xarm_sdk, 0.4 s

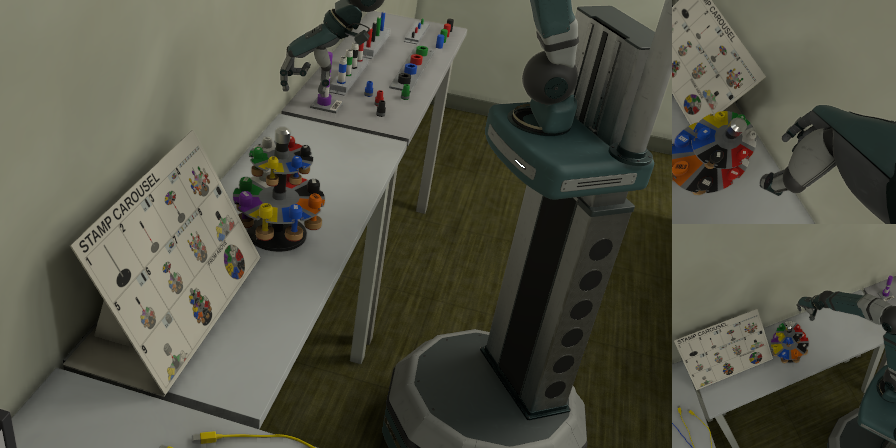R 567 -135 330, 0 0 -100, 96 -29 0, 39, tips 15 10 124, 15 84 125, 7 43 74. Base. Camera 1073 1407 1071, -31 -77 -55, -95 31 9
arm.set_servo_cartesian([566.9, -135.5, 330.4, 179.9, 0.0, 73.4])
arm.set_gripper_position(347)
arm.move_thumb(15.4, 9.5, 124.4)
arm.move_index(15.4, 84.0, 125.4)
arm.move_middle(6.5, 43.5, 73.9)
base.move(0.0, 0.0, 0.0)

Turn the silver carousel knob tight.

finish()
